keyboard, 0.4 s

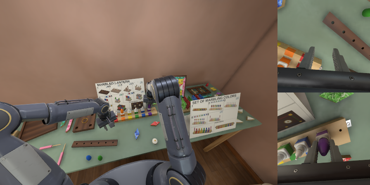R 93 642 521, 0 100 0, 100 0 -6, 24. L -198 604 312, 1 100 0, -82 1 -57, 40. Base. Camera 736, 0 67 74, 100 0 0

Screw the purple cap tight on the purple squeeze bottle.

R> a1 e50 x6
